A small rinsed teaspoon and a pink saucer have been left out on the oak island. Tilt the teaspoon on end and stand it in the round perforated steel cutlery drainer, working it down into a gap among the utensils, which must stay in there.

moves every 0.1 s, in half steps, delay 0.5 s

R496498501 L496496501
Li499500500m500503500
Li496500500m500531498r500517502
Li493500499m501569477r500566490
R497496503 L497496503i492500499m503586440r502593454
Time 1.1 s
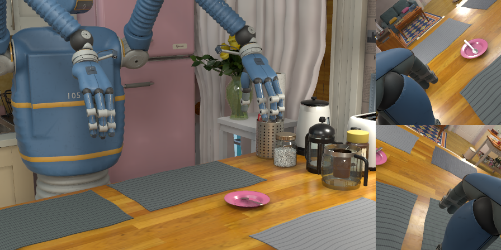C512 R423603704500600500536500407154t526483696i537667699m507668700r478668694e324465748 L561603760500600500464500593154t526517696i537333698m507332700r478331694e473467805

Li494500499m503562433r504579417
R497496503 Lm503527452r504537426
Lm501506481
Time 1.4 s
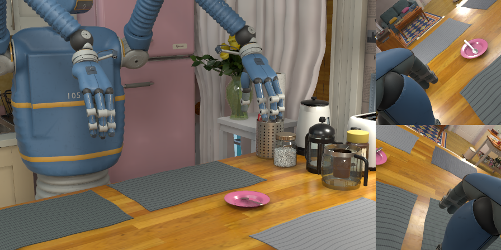C512 R423603704500600500536500407154t526483696i537667699m507668700r478668694e324465748 L561603760500600500464500593154t526517696i537333698m507333700r478331694e473467805

Lm500502490
Lm500500493
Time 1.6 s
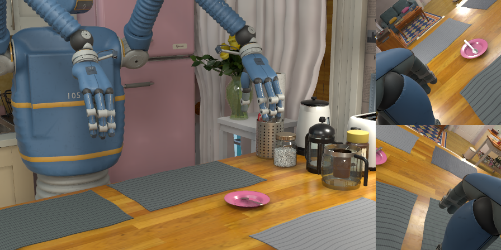C512 R423603703500600500536500407154t526483696i537667699m507668700r478668694e324465748 L561603760500600500464500593141t526517696i533334698m507368695r478357695e473467804

hold
Ri497500500m500480499r500493501
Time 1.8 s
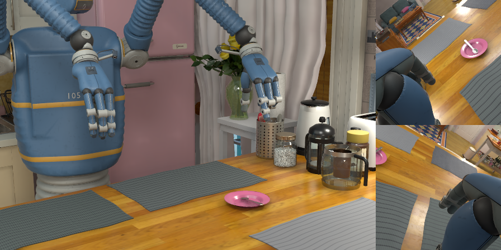C512 R423603704500600500536500407154t526483696i537667699m507668700r478668694e324465748 L561603760500600500464500593113t526518696i528333698m509424645r480428647e473467804

Ri494500499m500438484r500457498
Ri491500499m502411447r502407463
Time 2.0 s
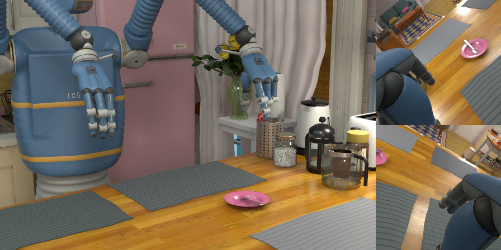C512 R423603704500600500536500407154t526483696i537667699m507668700r478668694e324465748 L561603760500600500464500593110t527518696i527334697m511430627r482436609e473467805

Rm504429426r503408423
Ri496500500m503467440r501449423
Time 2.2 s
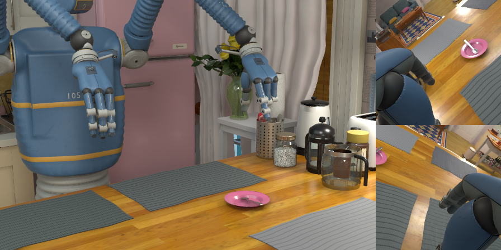C512 R423603704500600500536500407154t526483696i537667699m507668700r478668694e324465748 L561603760500600500464500593110t527518696i527334697m510430622r482436607e473467805

Ri498500500r501487456
Rm500499492r502497487
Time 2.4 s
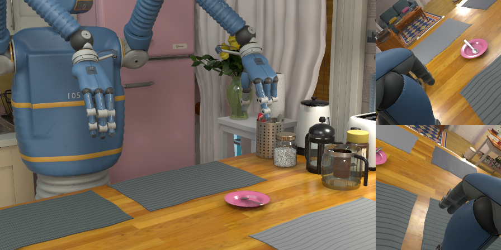C512 R423603704500600500536500407154t526483696i536667698m507663700r478667694e324465748 L561603760500600500464500593110t527518696i527334697m511430620r482436607e473467805

Rr501500492
Rt500502501i500498501 Lt500498501i499505502
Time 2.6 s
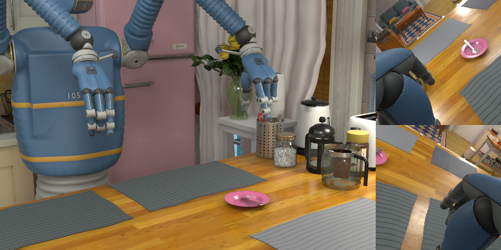C512 R423603704500600500536500407126t526483696i531667698m508603681r480617688e324465748 L561603760500600500464500593110t527518696i527334697m511430620r482436607e473467805

R500488502t500510502i500490502r500502496 L496494499t500490502i499518503
R507478502t500511502i500489502 L495492495500502498500t500489502i500519502
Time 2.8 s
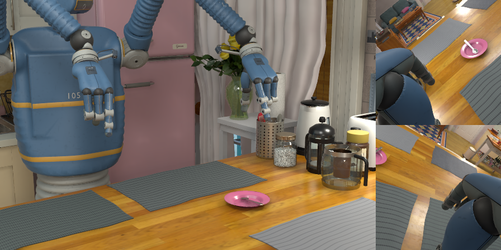C512 R423603704500600500536500407111t526483696i528667697m510571628r480564624e324465748 L561603760500600500464500593110t527518696i527334697m511430620r482436607e473467805

R520468499505504497500t500512501i500488501 L493488487499506496500t500487501i500513500
R538466497516508496500t500511500i500487500 L490484478499510494500t500489500i500508499
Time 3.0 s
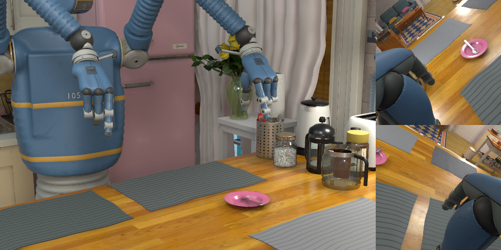C512 R423603704500600500536500407110t526482696i527667698m510571621r481563613e324465748 L561603760500600500464500593110t527518696i527334697m511430620r482436607e473467805

R550470494527516491500t500510500i500488500 L489480466499514494500t500490500i500511500
R557480490534520489500t500510500i500488500 L486476452498520492500t500490499i500512500
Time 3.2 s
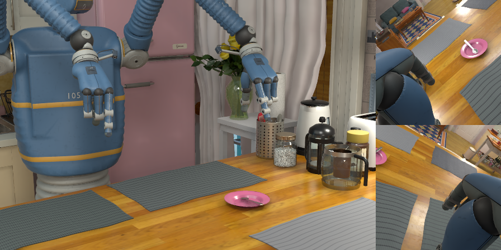C512 R423603704500600500536500407110t526483696i527666698m510570620r482564607e324465748 L561603760500600500464500593109t527517696i527334698m511430620r482436607e473467805

R557488490540522488500t500510500i500488500 L483476438498524490500t500490500i500512500
R557494490542524487500t500510500i500488500 L480476427495528489500t500490500i500512500
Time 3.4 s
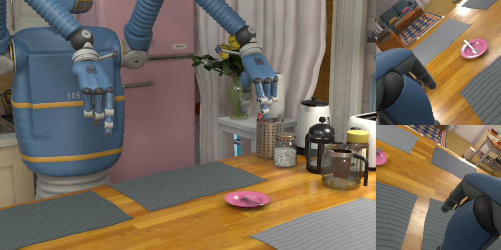C512 R423602703500600500536500407097t527491698i527657700m510570620r482565606e324465748 L561603760500600500464500593093t527509698i526350701m511430620r482436607e473467805

R556496492542524485500t500509500i500488500 L474482414495532487500t500489500i500512496
R556500494542524485500t500509500i500488500 L474486403494538485500t499490500i501512489
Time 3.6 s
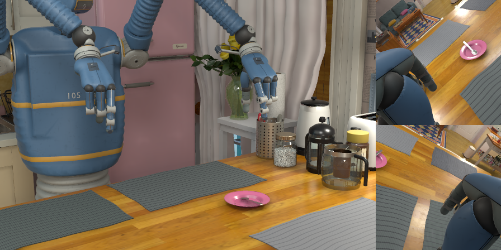C512 R426599704501600503534502406086t527498698i527650700m510570620r482565606e324465747 L560602758501600500466501594083t527502698i527355700m511430620r482436607e472466804

R556502494539524484500t500509500i500488500 L471494394494542483500t499490500i503512481
R556506494540524486500t500509500i500488500 L469502386491544482500t500490497i504511483
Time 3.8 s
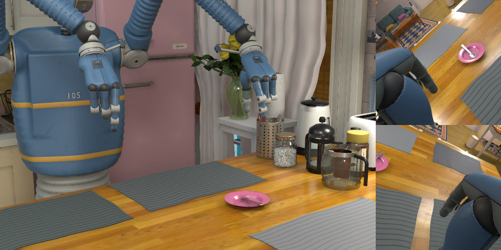C512 R431597703503599512529511405077t527504698i527642700m510570620r482565606e324469743 L560601755503600499471502596073t527496698i527363700m511430620r482436607e471466804

R556508494540526486500t499510500i500488500 L468510380491546482500t501490491i502510490
R557510496542526485500t500510500i501488500 L468518380491546480500t502489485i501510497e533548461
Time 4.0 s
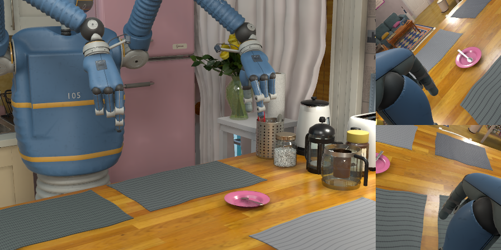C512 R436596703507597524523522405066t527510698i527634700m510570620r482565606e324475736 L559599749506600498479503598063t527489698i527370700m511430620r482436607e470467803

R555512497542526485500t500510500i501488500 L470526382491546480500t502490481i501511500
R553514499542524485500t500511500i501488500 L469532384489546480500t502488486i501505500
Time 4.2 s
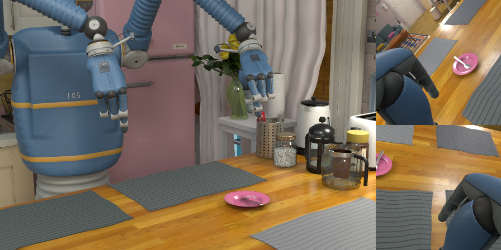C512 R442596703513593535517533407057t527516698i527627700m510570620r482565606e324481730 L557598741510599496489505599052t527482698i527380695m511430620r482436607e470468801

R553514499542524485500t500513500i500495500e532590461 L470538388489546482500t501490493i501505500
R553516499542524485500t500514500i500495500e533592465 L470542390489546482500t500492498
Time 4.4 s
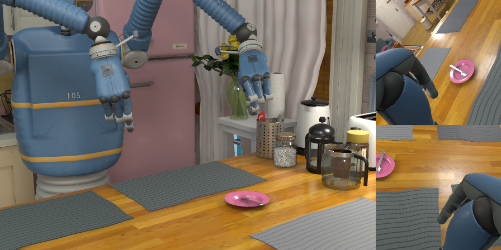C512 R447597703519588544512543410048t527521698i527619700m510570620r482565606e326487726 L555598731514599494502506600041t526476698i530388681m511430620r482436607e470470799

R556516501540526486500t500504500i500498500 L473548391489546482500t500494500
R554518503540526486500t500507498i501489498m500500498r500500498 L473554393489544480500t500496500
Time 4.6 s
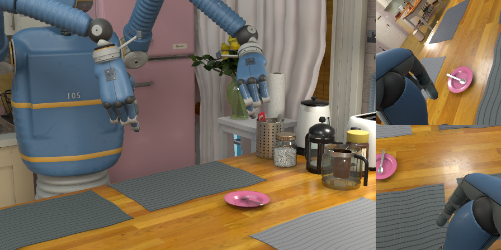C512 R452597703525581553507553415038t526527698i527612700m510570620r482565606e328493722 L553600721518598490516507598031t528469690i531394678m511430620r482436607e471473796

R555518505540526486500t500505500i500499500m501500500r500499500e527610468 L474558397489544480500
R553520505542526485500t501508498i501494498m500500499r500500499e523622468 L476560403489542482500t501495498i501504498m500500497r500499497
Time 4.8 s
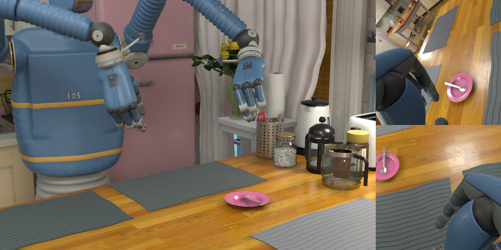C512 R458598703532573560503563422028t526534698i528605700m510570620r482565606e329500718 L551602710522596486529507595021t529462678i532399679m511430620r482436607e473477792

R553522505542526485500t500499501i500504501m500500501r500500501e521632470 L478560413492536485500t500496500i499500500m500500499r500500499
R551524506542526485500t499500500e523630476 L480558420493526489500t500497499i500503499m500500499r500500499
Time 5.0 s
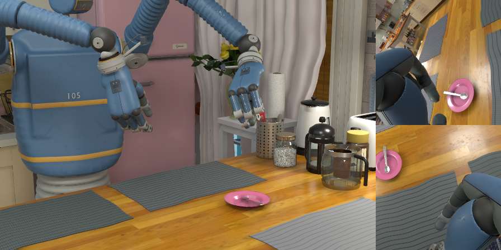C512 R463599703539564566500572431018t527542698i528603700m510570620r482565606e331506715 L549606701525595480543507590014t529456676i532401679m511430620r482436607e476482789

R551524508542526485500t499499501i499505501e525624484 L483554430t499501501i499498501m500500501r500500501
R552524512542526485500i499502500e524626490 L485550440t500499500i500501500
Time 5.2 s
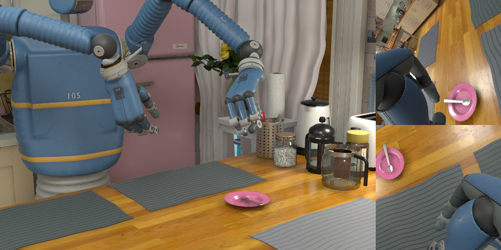C512 R468600703546554570498580440014t527544698i529599700m510570619r482565606e333513713 L547610691527593475554507584011t529453676i532402679m511430620r482436607e478488784

R551522514540526486500e525626494 L486544454i500498501m500500501r500500501
R549522515538524486500e527618500 L489536466
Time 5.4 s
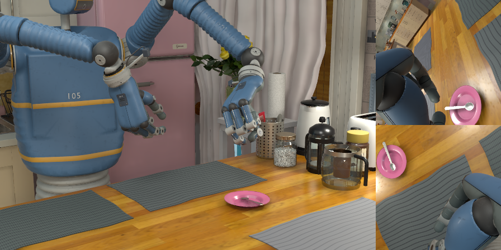C512 R474601704553544573497586449008t527549698i529597699m511570619r482564606e334521710 L545616682528591470565505576009t530451676i533403678m511430619r482436606e480495780

R538518511533520490500e526600506 L494526477i500499500
R527514510525514492500e521582509 L494516485
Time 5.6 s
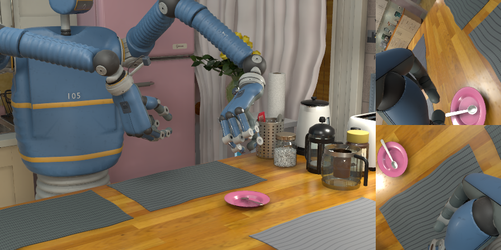C512 R479603704559534573497592461010t527549698i529598700m511570619r482565606e335530708 L544621675528590466572503569006t530449676i532403678m511430618r482436606e482502776

R514506507515510494500e518556508 L496508493
Re520536507
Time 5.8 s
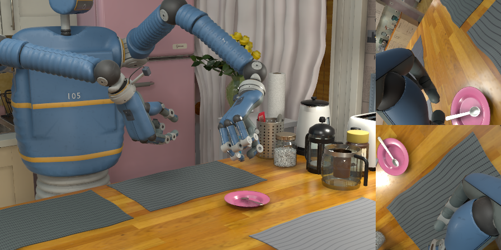C512 R484605704566523572498596472010t526549698i529600700m511570620r482565606e336539707 L543626669528589465574503568007t529449676i532403678m511430619r482435606e483508774

hold
hold
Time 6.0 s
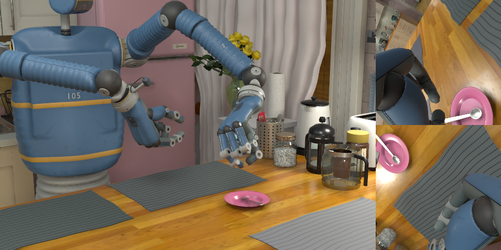C512 R489606705571512569499599483010t526549698i529600700m511570620r482565606e337548706 L542629665528589465574503568006t530448676i532402679m511430619r482436607e483512772

hold
hold
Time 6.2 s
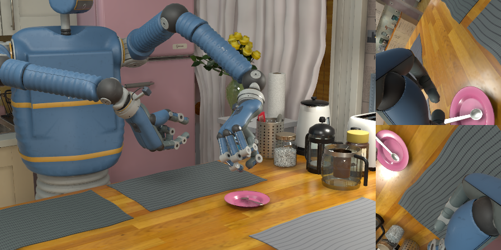C512 R492607706574505567501600492010t526549698i529600700m511570620r482565606e337554706 L542631663529589465573503568006t530448676i532402678m511430619r482436607e483514771

hold
hold
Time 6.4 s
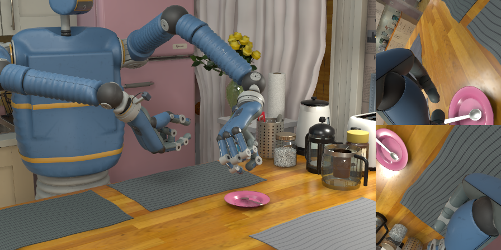C512 R493608706576502565502600495010t526549698i529600700m511570620r482565606e337557706 L542632663529589465573504568006t530448676i532402678m511430619r482436607e484515771

R495492503 L495492503
R493492506 L493490506
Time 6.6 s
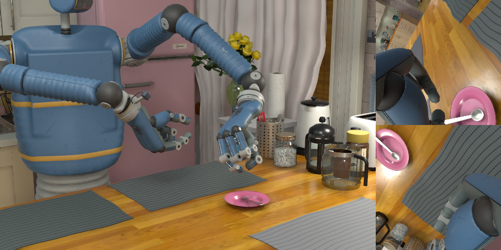C512 R493608706576502565502600495010t526549698i529600700m511570620r482565606e337557706 L542632663529589464573504568006t530448676i532402678m511430619r482436607e484514771

R493492506
hold
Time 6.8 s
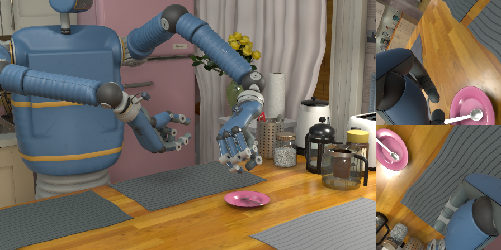C512 R493608706576502565502600495010t526549698i529600700m511570620r482565606e337558706 L542632663529589464573504568006t530448676i532402678m511430619r482436607e484515771

hold
hold
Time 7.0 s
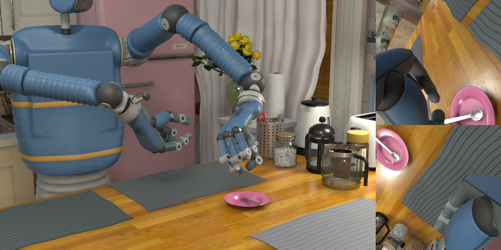C512 R493608706576502565502600495010t526549698i529600700m511570620r482565606e337557706 L542632663529589464573504568006t530448676i532402678m511430619r482436607e484515771

L501510498
L508530490498502499500
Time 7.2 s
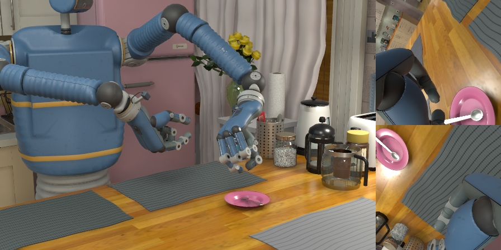C512 R493607706576502565502600495010t526549698i529600700m511570620r482565606e337557706 L541632663529589464573504568006t530448676i532402678m511430619r482436607e484514771

L516564482498504499500
R496496501 L520590474495504497500
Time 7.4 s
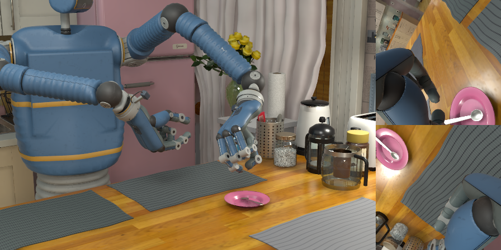C512 R493607706576502565502600495010t526549698i529600700m511570620r482565606e336557706 L541631663529589464573504568006t530448676i532402678m511430619r482436607e484514771

L517598479495504497500
L511590485
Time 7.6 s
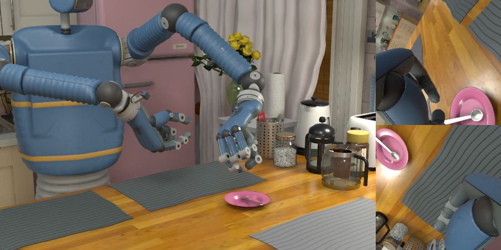C512 R493607706576502565502600495010t526549698i529600700m511570620r482565606e336557706 L541632663529589464573504568006t530448676i532402678m511430619r482436607e484514771

L504566493
L500544498
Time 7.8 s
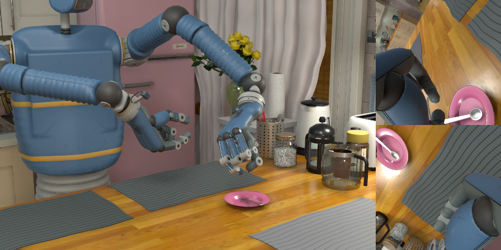C512 R493607707576502565502600495010t526549698i529600700m511570620r482565606e336557706 L542634662529589464574504568006t530448676i532402678m511430619r482436607e484516770

L496524501
L497514503
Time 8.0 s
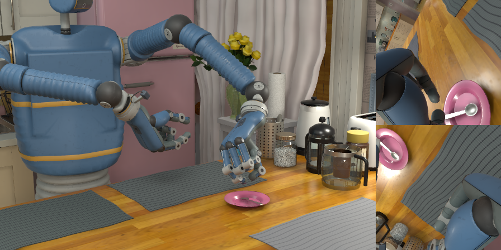C512 R493607706576502565502600494010t526549698i529600700m511570620r482565606e336557706 L544642659528589463575504566006t530448676i532402678m511430619r482436607e487524769

L497504503
L497500503
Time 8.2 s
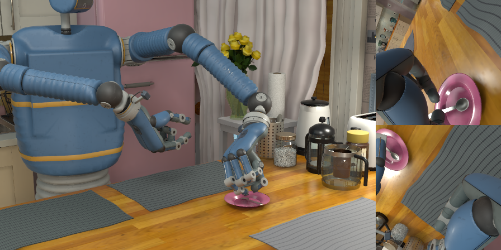C512 R493607706576502565502600495010t526549698i529600700m511570620r482565606e336557706 L546651658528588463575504566006t530448676i532402678m511430619r482436607e489532768

hold
hold
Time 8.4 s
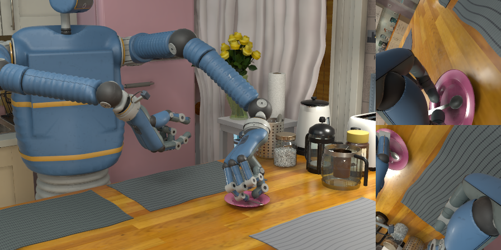C512 R493607706576502565502600495010t526549698i529600700m511570620r482565606e336557706 L546654658528588462575504566006t530448676i532402678m511430619r482436607e491537768

hold
hold
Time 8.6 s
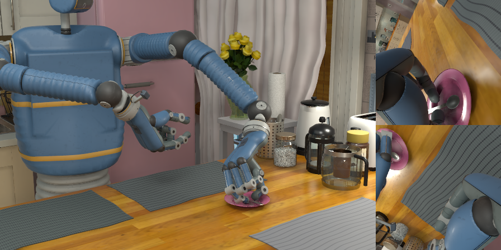C512 R493607706576502565502600494010t526549698i529600700m511570620r482565606e336557706 L546656657529588462575504566006t530448676i532402678m511430619r482436607e491538768

Lt500497500i500503500
Lt500495500i500505500
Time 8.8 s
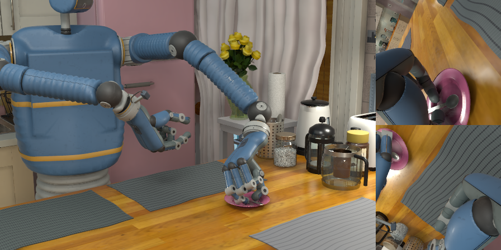C512 R493607706576502565502600495010t526549698i529600700m511570620r482565606e336557706 L546656657529588462575504566006t530448676i532402678m511430619r482436607e491538768

hold
Lt500497500i501505500
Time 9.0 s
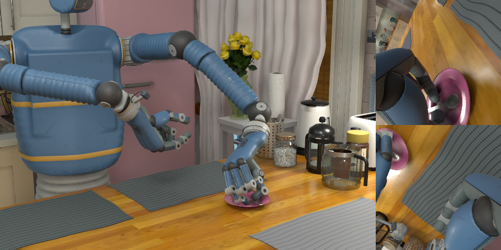C512 R493607706576502565502600495010t526549698i529600700m511570620r482565606e336557706 L546656657529588462575504566006t529448676i532402678m511430619r482436607e491538768

Lt500498500i501505500
Lt500498500i501505500
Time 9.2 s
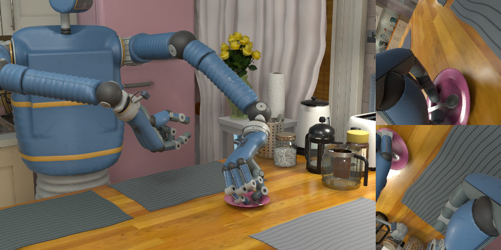C512 R493607706576502565502600495010t526549698i529600700m511570620r482565606e336557706 L546656657529588462575504566006t529448676i532402678m511430619r482436607e491538768

Lt500497500i500505500
Lt500501500i499500500
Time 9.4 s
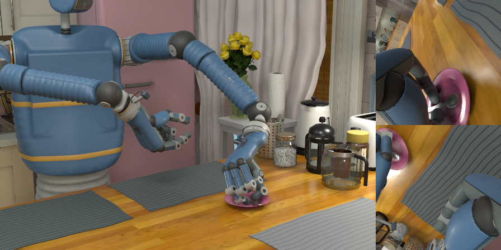C512 R493607706576502565502600495010t526549698i529600700m511570620r482565606e336557706 L546656657529588462575504566001t530444676i532405678m511430619r482436607e491539768

Lt500499499i500501499m500500499r500500499
Lt501498499i501503498m500500495r500500495
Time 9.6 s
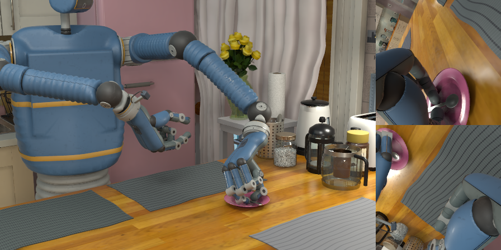C512 R493607706576502565502600495010t526549698i529600700m511570620r482565606e336557706 L546656657529588462575504566000t530443676i533408679m511430619r482436607e491539768

Lm500501495
L497490505t500497499m500501495r500500495
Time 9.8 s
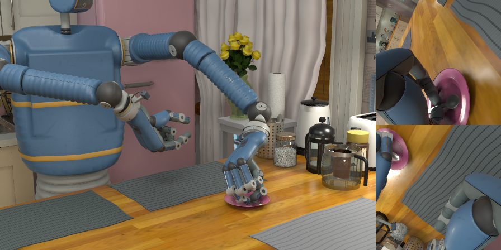C512 R493607706576502565502600495010t526549698i529600700m511570620r482565606e336557706 L546656657529588462575504566000t529442676i533410679m511430619r482436607e491539768

L495486505t500497499m500500495r500500495
L496478507m500500495
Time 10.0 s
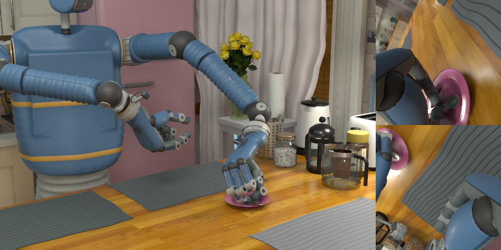C512 R493607706576502565502600495010t526549698i529600700m511570620r482565606e336557706 L546656657529588462575504566000t529442676i533411679m511430619r482436607e491538768

L494470508i500502499m500500495r500499495
L493454512m500500495r500499496
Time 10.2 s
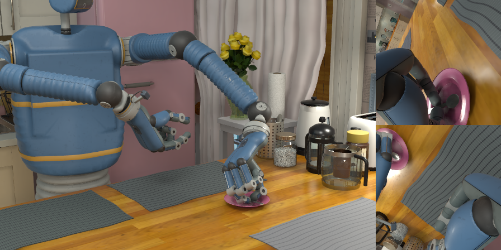C512 R493607706576502565502600495010t526549698i529600700m511570620r482565606e336557706 L546656657529588462575504566000t530442676i533412678m511430616r482435604e491539768

L488438517i500501500m500499496r500499497
L481414530503490505500t501498499i500502500r500498498
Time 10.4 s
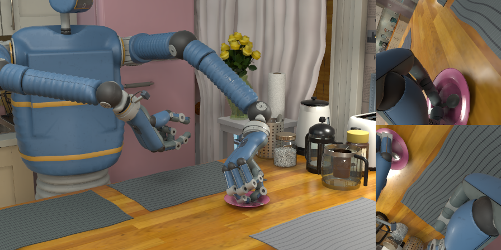C512 R493607706576502565502600495010t526549698i529600700m511570620r482565606e336557706 L546656658529588462575504566000t529441675i534412678m511431613r482435601e491538768

L473392542505478513500m500498498r500498498e474408513
L465380558507468519500t500497499
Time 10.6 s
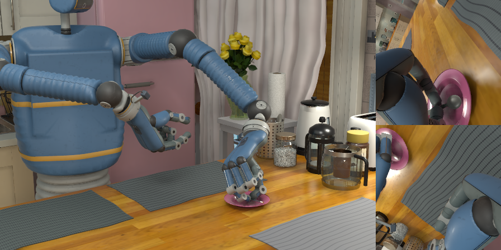C512 R493607706576502565502600495010t526549698i529600700m511570620r482565606e336557706 L546655658529588461575504566000t529440675i534413678m511431610r482435598e491537768

L458380572510462522500
L451392586510460522500
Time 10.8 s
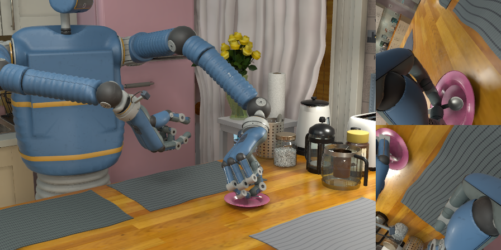C512 R493607706576502565502600495010t526549698i529600700m511570620r482565606e336557706 L545651658529587461575504566000t529440675i534413677m511430607r482434595e490534768

L448402596512460522500t501497499
L443414603512460524500
